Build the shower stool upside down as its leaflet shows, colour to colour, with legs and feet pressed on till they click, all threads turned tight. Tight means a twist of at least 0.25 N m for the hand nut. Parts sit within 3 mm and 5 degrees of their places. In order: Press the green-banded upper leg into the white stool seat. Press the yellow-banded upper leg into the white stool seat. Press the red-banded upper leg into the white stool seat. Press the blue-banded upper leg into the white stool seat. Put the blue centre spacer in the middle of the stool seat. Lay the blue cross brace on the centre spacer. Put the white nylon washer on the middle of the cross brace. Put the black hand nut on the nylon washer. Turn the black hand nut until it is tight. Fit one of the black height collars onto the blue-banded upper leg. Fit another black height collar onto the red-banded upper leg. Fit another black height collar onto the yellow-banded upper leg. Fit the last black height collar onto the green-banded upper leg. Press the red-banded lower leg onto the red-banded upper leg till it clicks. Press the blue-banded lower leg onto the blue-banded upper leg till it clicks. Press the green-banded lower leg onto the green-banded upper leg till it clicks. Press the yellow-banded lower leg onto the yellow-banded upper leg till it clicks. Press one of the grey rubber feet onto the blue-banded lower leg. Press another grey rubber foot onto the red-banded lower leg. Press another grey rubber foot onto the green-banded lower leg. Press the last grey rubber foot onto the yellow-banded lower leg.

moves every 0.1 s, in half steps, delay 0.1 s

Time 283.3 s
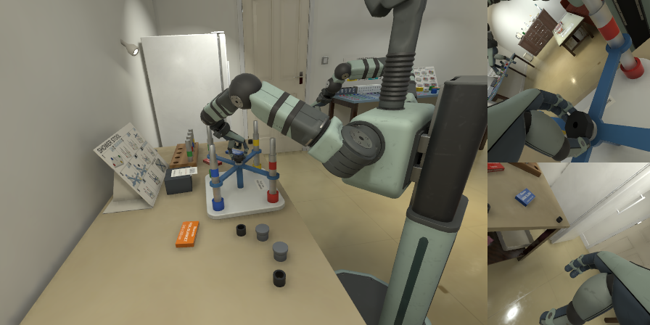C523 R588577553500600500451500587064t512500605i520577605m505577606r491534555e663515518 L491592478500600499404499473032t513484604i521439605m505441605r492465548e503522416

L502498499500608500500t499481496r500499499
L502498499500606500500
L502500499500608500500
L502498499500594500500t500488498i498508499m500507498
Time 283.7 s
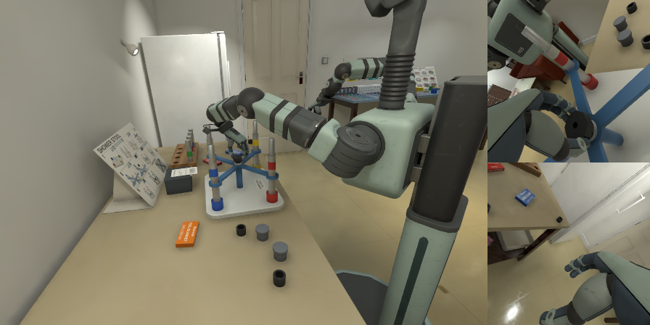C523 R588577553500600500451500587064t512500605i520577605m505577606r491534555e663515518 L491592478499600500412499547032t512484604i521439605m505441605r492465547e508532431

L502498499500556500500t500497500i500502500m500502500
Lt500501500i500499500m500499500
L503500498
Lt500501500
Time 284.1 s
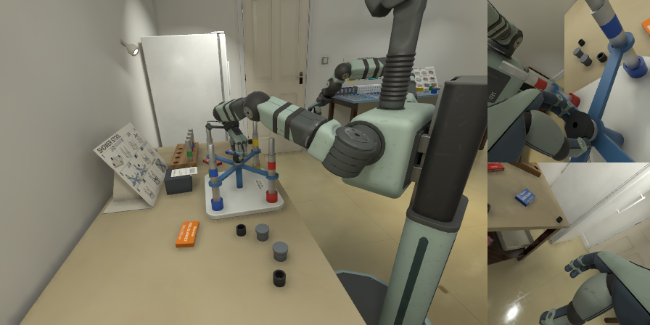C523 R588577553500600500451500587064t512500605i520577605m505577606r491534555e663515518 L491592478499600500440500580035t512485605i521437606m505439606r492464547e511535437

Lt500501500i500500499m500500499
Lt500504500i500497500m500497500
Lt500506500i500492500m500491500r500501503
Lt500507500i499491500m500490500r500502505
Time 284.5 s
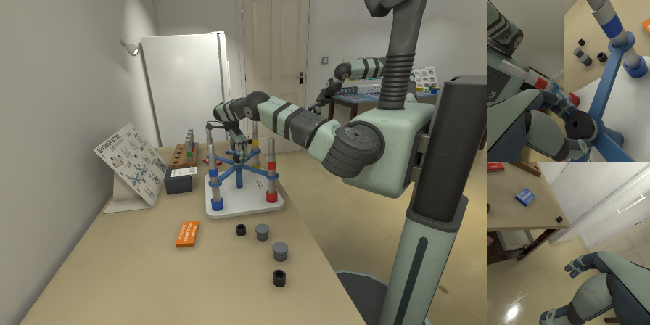C523 R588577553500600500451500587064t512500605i520577605m505577606r491534555e663515518 L491592478499600500440500580039t512488605i521435605m505437605r492464547e512535437

Lt501504500i499494500r500502505
Li499498500r500501505
L498498497
L491498497499500498500
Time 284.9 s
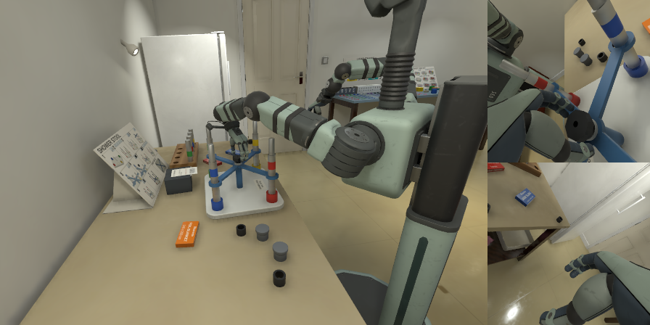C523 R588577553500600500451500587064t512500605i520577605m505577606r491534555e663515518 L491592478499600500440500580052t513493605i520428605m505428605r492467554e512535437

L489498495501474497500r500500501
L494500494502432499500
L498498494501404502500
L501498494498394501500
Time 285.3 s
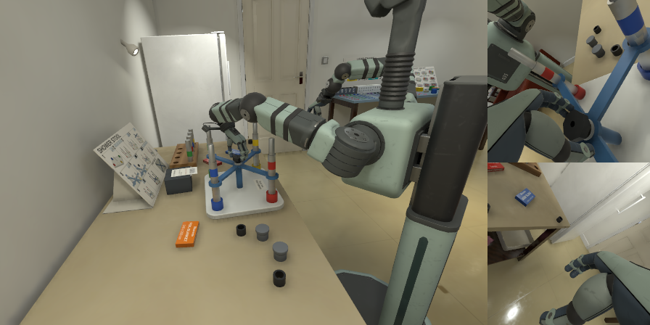C523 R588577554500600500451500587064t512500605i520577605m505577606r491534555e663515518 L490592478500600500419500558053t513493605i520428606m505428605r492467555e509536434

L501498497500394500500
L501498497500396500500
L501498497500394500500
L502498496500394500500
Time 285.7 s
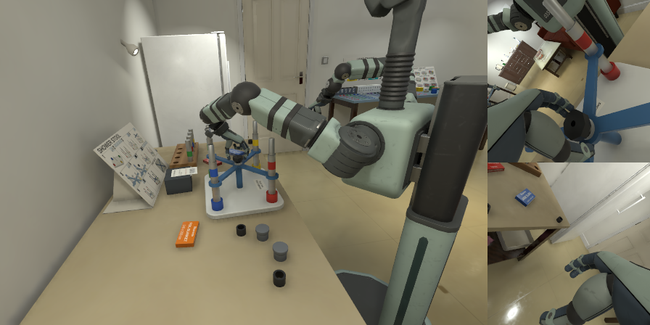C523 R588577553500600500451500587064t512500605i520577605m505577606r491534555e663515518 L490592478500600499401500485053t513493605i520428606m505428605r492467555e503527421

L502498499501396502500
L502498499501394502500
L502498499501396502500
L501500497498394501500
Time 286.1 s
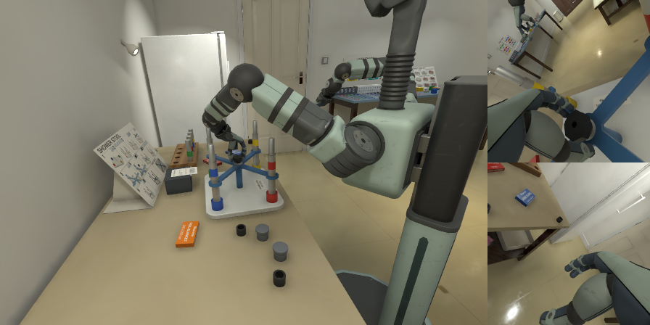C523 R588576553500600500451500587064t512500605i520577605m505577606r491534555e663515518 L490592478501600499439500421053t513493605i520428606m505428605r492467555e504515405

L499500498498396501500
L500498500501396502500t500497500i500503500m500503500
L500498500501398502500t500493500i500506500m500507500
L501498497501418502500t500490500i500509500m500510500
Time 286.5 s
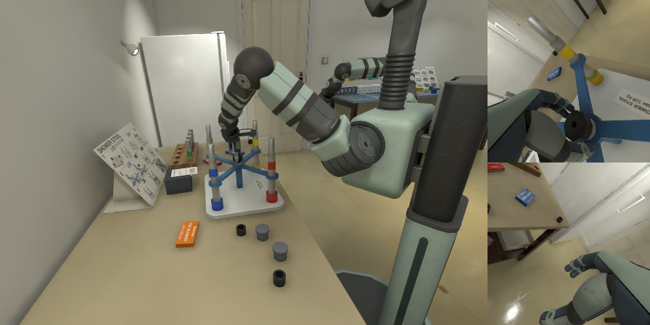C523 R588576553500600500451500587064t512500605i520577605m505577606r491534555e663515518 L490592478501600499509499400050t513492605i520430606m505429605r492467555e508507396

L500498500501458502500t500489500i500510500m500511500
L500498500t500499500i500502500m500502500
Lt500494499i500503499m500501499
L501500497500520500500t501485497i499505499m500504498r500500498
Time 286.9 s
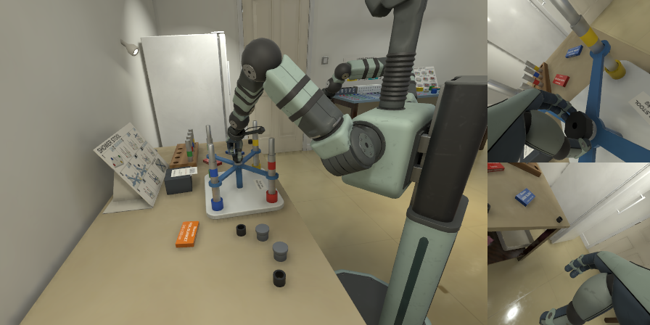C523 R588577553500600500451500587064t512500605i520577605m505577606r491534555e663515518 L490592478501600500536500407037t513487605i520436606m505437605r492467555e513503398

L502500499499558498500t502480495i499508498m500507497
L500498500499592498500t501482496r500500497
L500498500502604499500t501480495i499512498m500509498
L500498500502608499500r500500498
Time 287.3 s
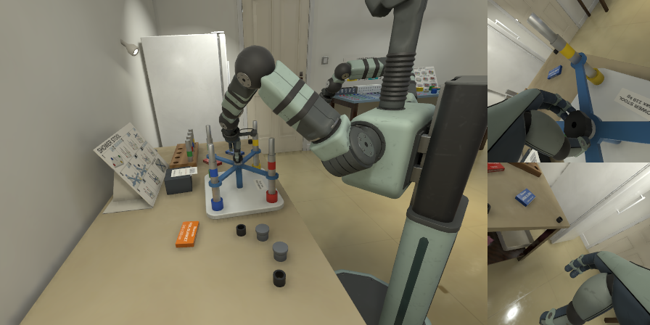C523 R588576553500600500451500587064t512500605i520577605m505577606r491534555e663515518 L490592478501600499491499400034t514484604i520436605m505438604r492467552e509507396

L502496499502606499500r500500498
L502498499502606499500r500500498
L501498497500608500500
L501496497500606500500r500499498
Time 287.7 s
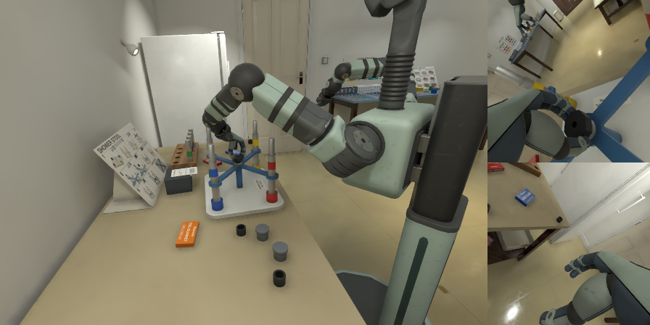C523 R588577553500600500451500587064t512500605i520577605m505577606r491534555e663515518 L490592478500600499425500434034t514484604i520436605m505438605r492467550e504515405

L501498497500606500500
L501498497502606499500
L501498497502606499500
L501498497500606500500t500482496m500510497r500499499
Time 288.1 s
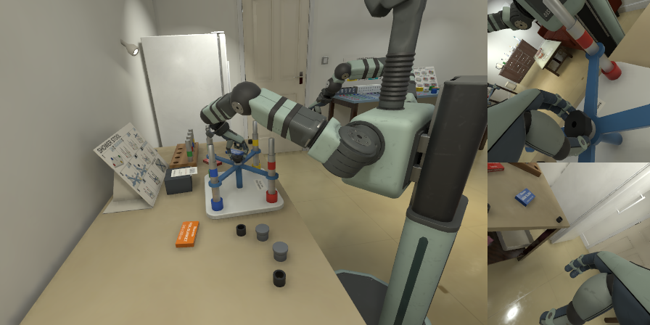C523 R588577554500600500451500587064t512500605i520577605m505577606r491534555e663515518 L490592478500600500400500504034t514483604i520436606m505438605r492466548e503527421

L501498497500594500500t500488498i500508499m500507498
L503500498500554500500t500497500i500502500m500502500r500501500
Lt500501500i500499500m500499500r500501501
L501500497500502500500
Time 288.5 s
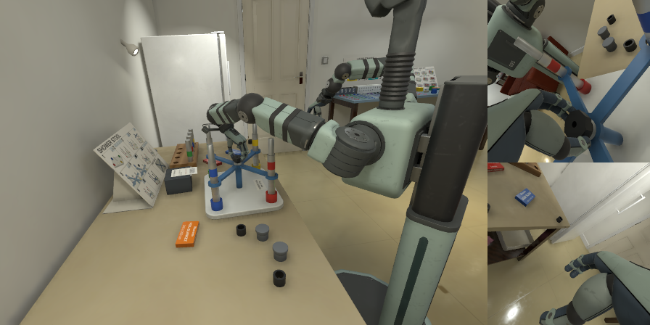C523 R588577554500600500451500587064t512500605i520577605m505577606r491534555e663515518 L490592478500600500416500554036t514485605i520435606m505437605r492466548e507536432

L501500497500488500500i500499500m500499500
L502500496498450501500t500501500i500499500m500499500
L502498496498412501500t500504500i500496500m500496500
L501498494500396500500t500508500i500493500m500493500r500500502
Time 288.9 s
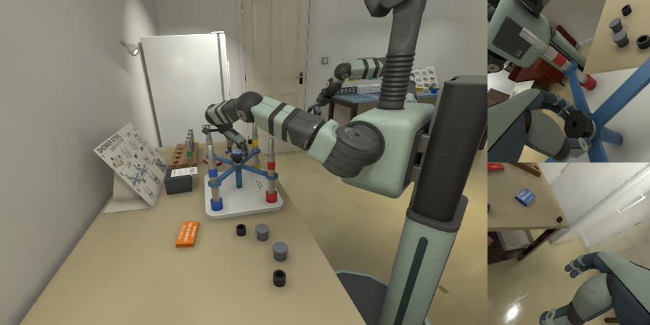C523 R588577554500600500451501587064t512500605i520577605m505577606r491534555e663515518 L490592478499600499406500533039t513486604i520433606m505436605r492466549e506534430

L501498494501394502500i500495500m500493500r500500504
L502498496501394502500t499505500r500501505
L502498499500394500500t499502500r500500504
L502498499500396500500r500500503
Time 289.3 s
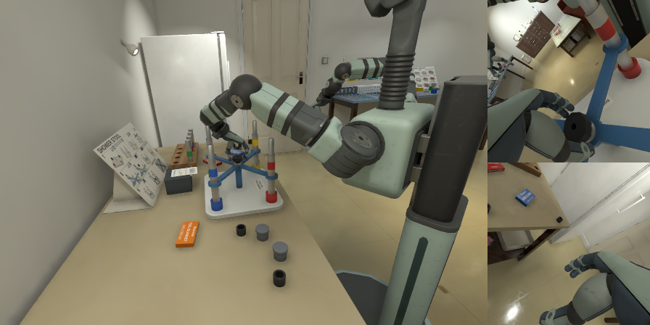C523 R588576553500600500451500587064t512500605i520577605m505577606r491534555e663515518 L490592478500600499409499459052t513493604i520428606m505428605r492466553e503522415

L499498498501394502500
L501498497499394503500
L501498497499394503500
L502498499501394502500
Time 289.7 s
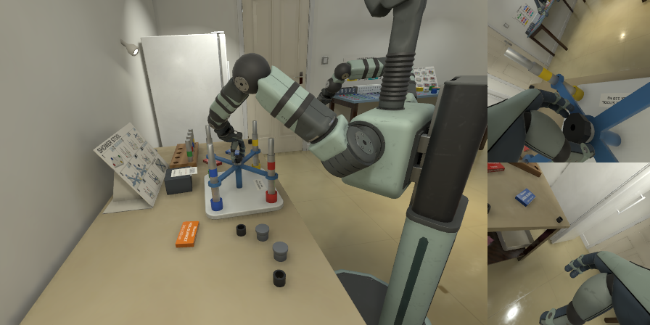C523 R588576553500600500451500587064t512500605i520577605m505577606r491534555e663515518 L491592478501600498462498407053t513494604i520428606m505428605r492466555e507510403

L500498500501394502500
L499498498500396500500
L499498498498398501500
L502500499499402503500
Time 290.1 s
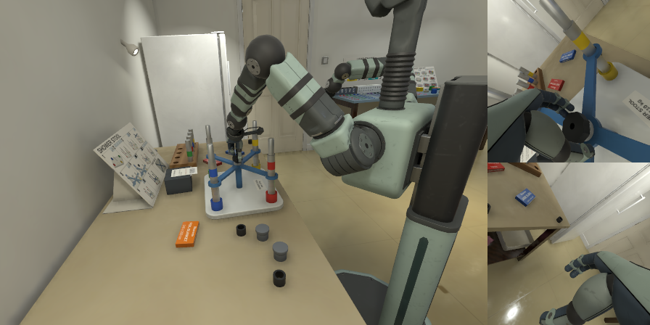C523 R588576553500600500451500587064t512500605i520577605m505577606r491534555e663515518 L490592477502600499536498407053t513494604i520428606m505428605r492466555e515501400

L502498499501402502500
L500498500501402502500
L499498498501398502500
L500500500501400502500
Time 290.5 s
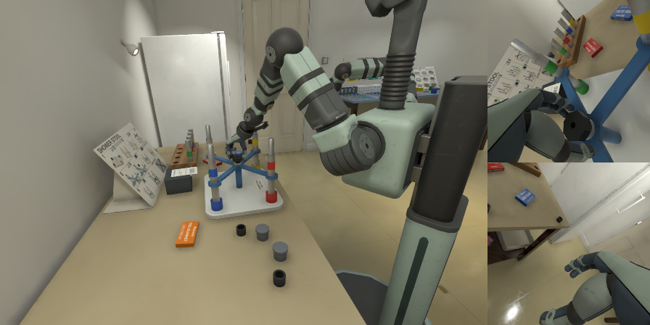C523 R588577553500600500451500587064t512500605i520577605m505577606r491534555e663515518 L490592478501600500588499453053t513494604i520428606m505428605r492466555e528497414

L502498499501428502500
L502500499500468500500
hold
hold
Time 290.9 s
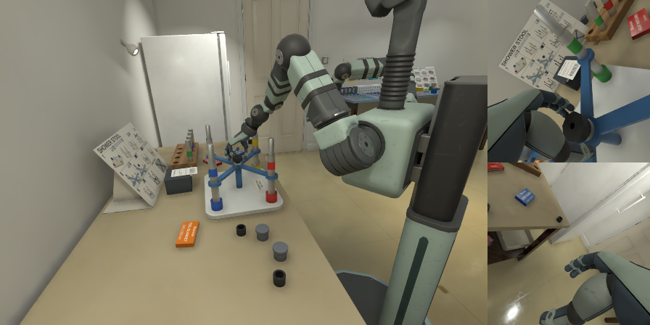C523 R588577554500600500451500587064t512500605i520577605m505577606r491534555e663515518 L491592478501600501600499492053t513494604i520428606m505428605r492466555e535499426

L501498497500500500500t500499500i500499500m500501500
Lt500495500i500503500m500505500
Lt500492500i500506500m500508500
Lt500489500i500510500m500510500
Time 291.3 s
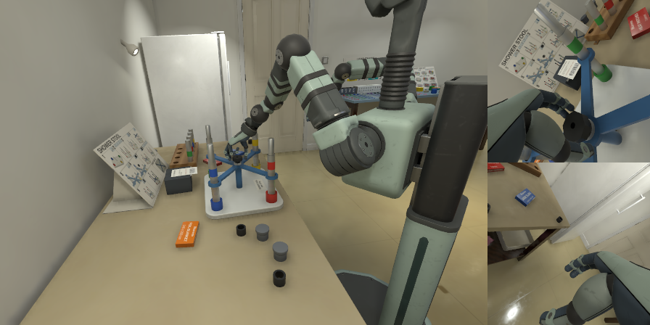C523 R588577554500600500451500587064t512500605i520577605m505577606r491534555e663515518 L491592478501600501600499492049t513491604i520429606m505431605r492466555e536500426

Lt500489500i500511500m501511500
Lt500499500i500503500m500501500
L501500497t501493499i499502499m500504498r500500499
Lt501482496i499506498m500508496r500500497
L501500497500502500500t501481495i499507498m500509496
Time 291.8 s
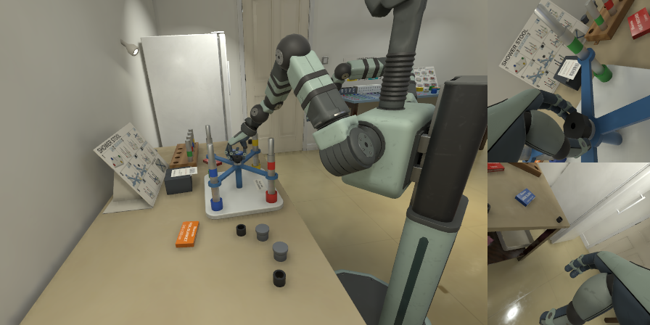C523 R588577553500600500451500587064t512500605i520577605m505577606r491534555e663515518 L491592478501600501600499492037t513485605i520437606m505436606r492466555e536500426

L501500497500524500500i499509498m500511497
L499498498502550499500t502483496r500500498
L499498498502568499500r500500498
L501498497503572501500r500500498
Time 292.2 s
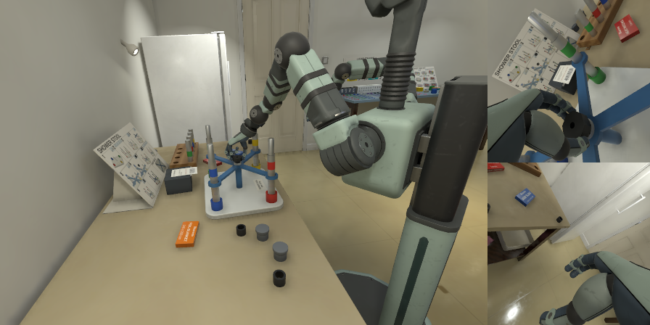C523 R588577554500600500451500587064t512500605i520577605m505577606r491534555e663515518 L491592478501600500597499475034t513484604i520437605m505437605r492466552e533498422

L501498497503574501500
L502500499500572500500t500482496r500500498
L502500499500572500500
L502498499500572500500
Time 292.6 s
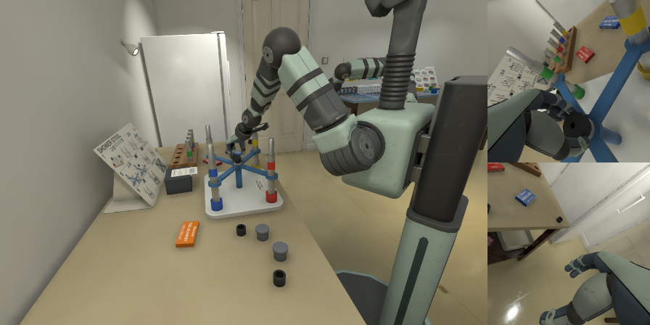C523 R588576553500600500451500587064t512500605i520577605m505577606r491534555e663515518 L490592478501600500572500430034t513484604i520437605m505437605r492466550e525497409

L502498499502572499500r500499498
L502498499502572499500
L503498501503572501500
L503498501501572502500
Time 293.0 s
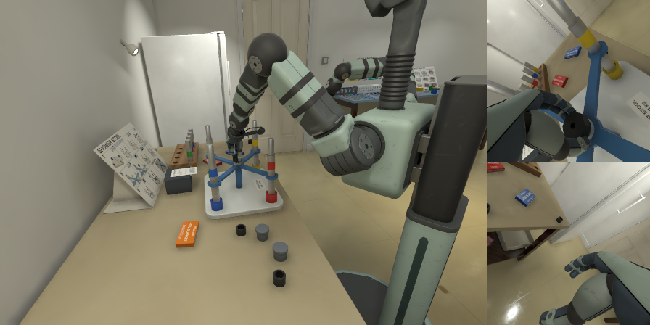C523 R588576553500600500451500587064t512500605i520577605m505577606r491534555e663515518 L490592477501600500528500404034t513484604i520438605m505438605r492465548e515501400

L502498499501574502500t501480496r500499500
L502498499500574500500t501478494i500509498m500511497
L502498499502572499500t501476494m500512497
L502498499502570499500t502475493i499510498
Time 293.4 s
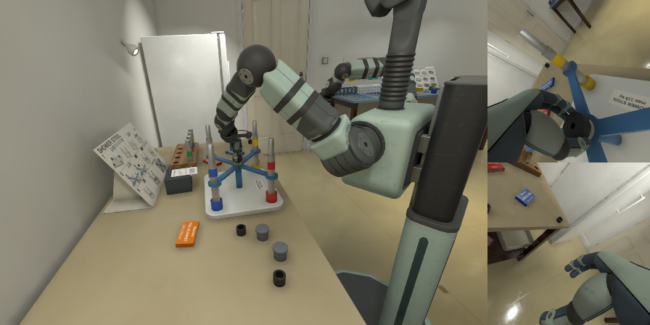C523 R588576553500600500451500587064t512500605i520577605m505577606r491534555e663515518 L490592477500600500476500403034t513484604i520438605m505438605r492464547e509507400

L502498499503572501500t502474492i499511498m500513496
L502498499501572502500
L504498499500572500500
L504498499500572500500
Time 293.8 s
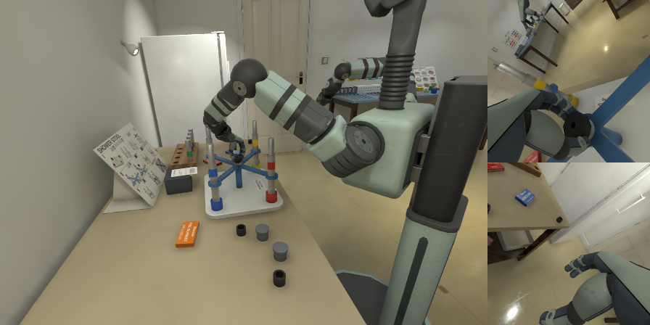C523 R588576553500600500451500587064t512500605i520577605m505577606r491534555e663515518 L490592477500600501431501427033t513483604i521438605m505438605r492464547e505514406

L503498498502572499500
L503500498502570499500
L503500498500572500500
L503498498500572500500
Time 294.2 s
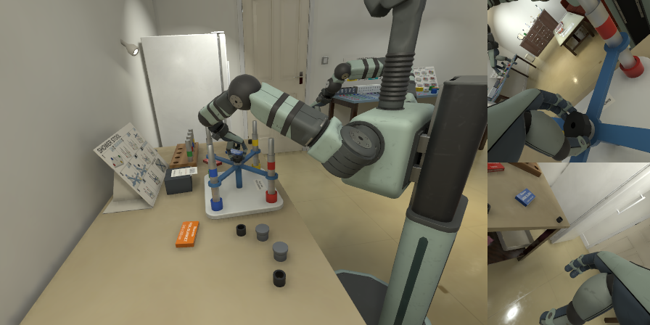C523 R588577553500600500451500587064t512500605i520577605m505577606r491534555e663515518 L490592477500600501404501471033t513484604i521438605m505438605r492464547e503523415

L502498496500572500500
L502498496500570500500
L502498496500570500500t500480495i498508498m500510497r500499499
L502498496502568499500t499482496i498507499m500509497
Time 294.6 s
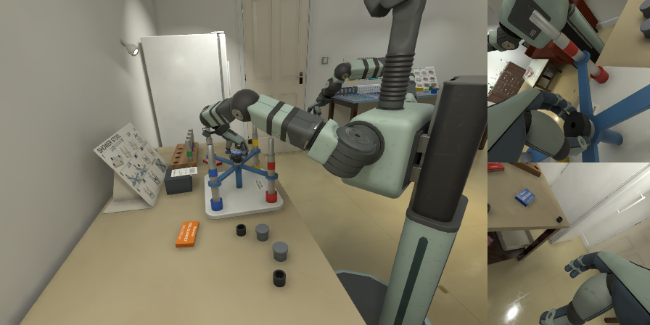C523 R588577554500600500451500587064t512500605i520577605m505577606r491534555e663515518 L490592477500600501403500523033t513483604i521438605m505438605r492464547e503533425

L502498496500548500500
hold
L502500496500504500500t500481495i499509498m500510496
Lt500480495m500511497
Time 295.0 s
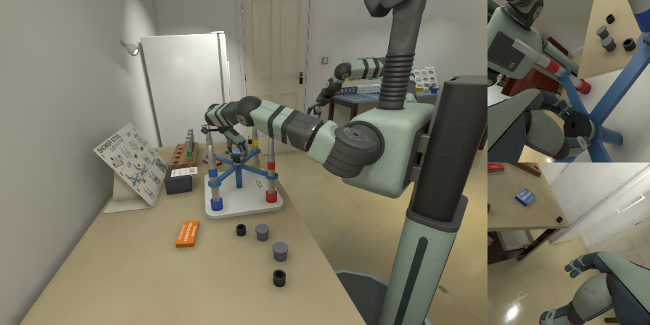C523 R588577553500600500451500587064t512500605i520577605m505577606r491534555e663515518 L490592477501600501416500554034t513484604i520437605m505438605r492463546e506538431

Lt500481495m500510497
Lt500492499i500503500m500504499
Lt500501500i500499500m500499500
hold
Li500499500m500499500
L501498497t500501500i500499500m500499500
Lt500502500i500497500m500497500
Lt500506500i500494500m500494500r500501502
Lt500507500i500493500m501492500r500501504
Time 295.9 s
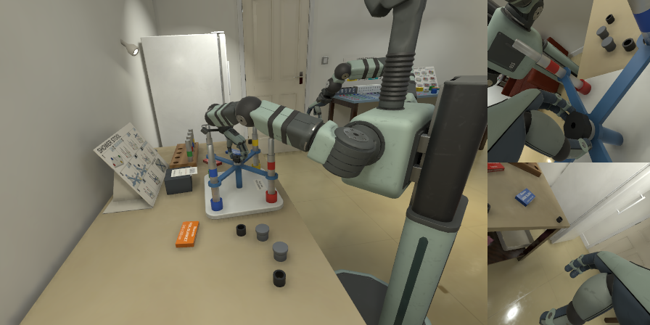C523 R588577553500600500451500587064t512500605i520577605m505577606r491534555e663515518 L490592477501600501416500554040t513487604i520434605m504435606r492463546e506538431

Lm501495500r500501504
Lr500501504
Lt499501500r500501504
Lr500501504
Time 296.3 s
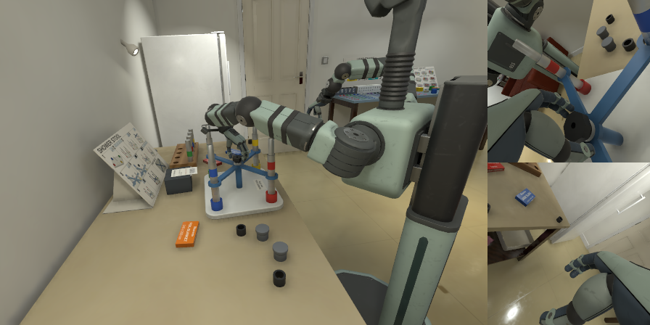C523 R588577553500600500451500587064t512500605i520577605m505577606r491534555e663515518 L490592477501600501416500554052t513493604i520428605m505429606r492465551e506538431

Lr500501503
Lr500501502
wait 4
L502500496
hold
hold
L501498494
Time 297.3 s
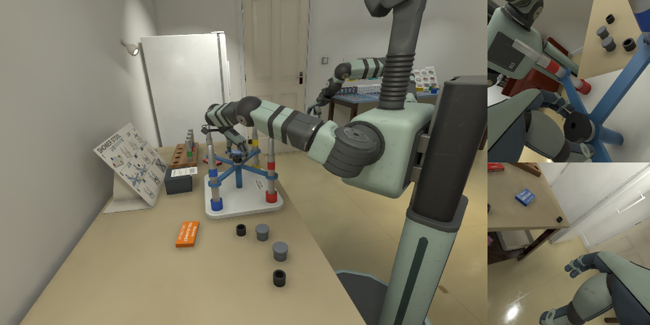C523 R588577553500600500451500587064t512500605i520577605m505577606r491534555e663515518 L490593477501600501416500554053t512494604i520428605m505429606r492467555e506538431

L498498494499500503500
L497498495498498504500
L498498497498478501500
L498498497500454500500
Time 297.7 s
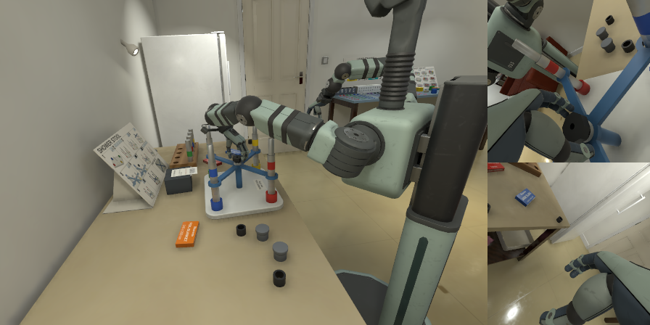C523 R588577553500600500451500587064t512500605i520577605m505577606r491534555e663515518 L490592477499600500415499553053t512494604i520428605m505429606r492467555e506537431

L499498496500438500500
L501498494500432500500
L502498496500432500500
L502498499501434502500
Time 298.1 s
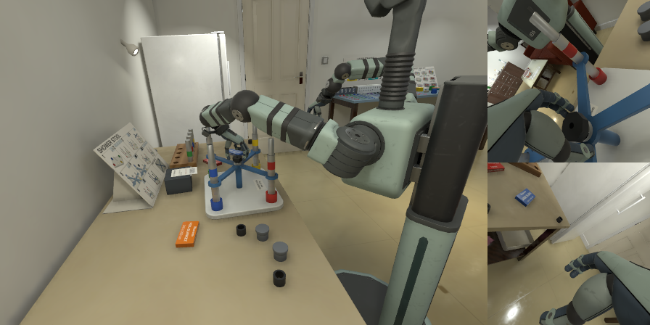C523 R588577553500600500451500587064t512500605i520577605m505577606r491534555e663515518 L489592477500600500401500511053t512494604i520428605m505429606r492467555e503532424

L502498499501434502500
L501498497500432500500
L501498497502432499500
L501498497502434499500
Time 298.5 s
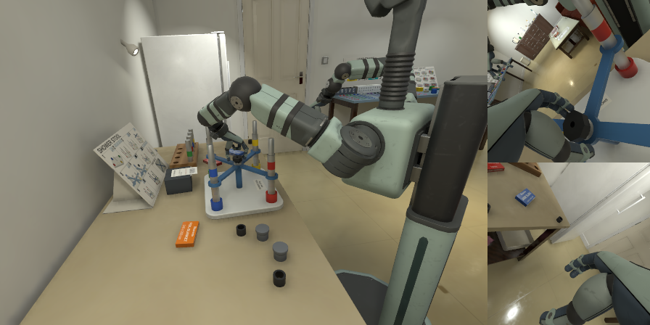C523 R588577553500600500451500587064t512500605i520577605m505577606r491534555e663515518 L489592477500600499407499463053t512494604i520428605m505429606r492467555e503523416

L501498497500434500500
L501500497500434500500
L501500497501434502500
L502498499501434502500
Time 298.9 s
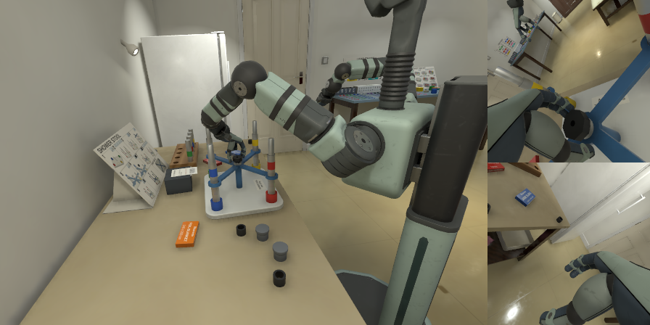C523 R588577553500600500451500587064t512500605i520577605m505577606r491534555e663515518 L489592477500600500434500425053t512494604i520428605m505429606r492467555e506514408

L502498499500434500500
L501498497500434500500
L501498497500434500500
L501498497501434502500
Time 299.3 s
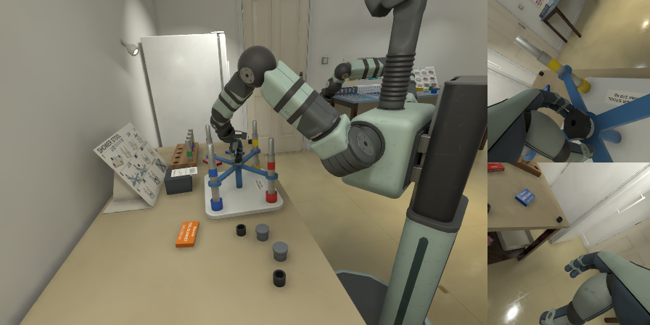C523 R588577553500600500451500587064t512500605i520577605m505577606r491534555e663515518 L489592477500600500477500403053t512494604i520428605m505429606r492467555e510506402

L502500499501434502500
L502500499500434500500
L502498499500434500500
L501498497500434500500
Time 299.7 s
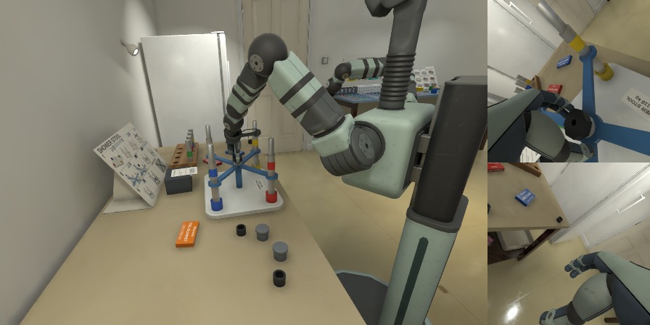C523 R588576553500600500451500587064t512500605i520577605m505577606r491534555e663515518 L489592477501600500524500403053t512494604i520428605m505429606r492467555e517500402

L501498497500434500500
L502498499500436500500
L500498500500456500500
L501500497500480500500
